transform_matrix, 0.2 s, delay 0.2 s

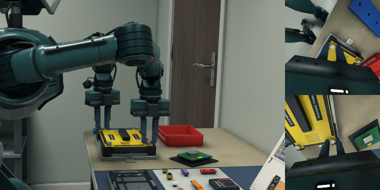R 421 -93 58, 0 -1 -100, 100 4 0, 21. L 300 106 57, 1 1 -100, 93 36 1, 23. Base. Camera 160 -1318 371, 19 97 -14, 98 -19 3
right matrix: -0.035 0.999 -0.003 0.421 0.999 0.035 -0.011 -0.093 -0.011 -0.003 -1.000 0.058; gripper: 0.021
left matrix: -0.360 0.933 0.009 0.300 0.933 0.360 0.014 0.106 0.010 0.013 -1.000 0.057; gripper: 0.023
base: 0.000 0.000 0.000

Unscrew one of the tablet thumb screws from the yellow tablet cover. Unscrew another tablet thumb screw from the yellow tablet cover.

right matrix: -0.053 0.999 -0.003 0.421 0.999 0.053 -0.012 -0.093 -0.011 -0.003 -1.000 0.056; gripper: 0.000
left matrix: -0.376 0.927 0.009 0.300 0.927 0.376 0.009 0.106 0.005 0.012 -1.000 0.056; gripper: 0.000
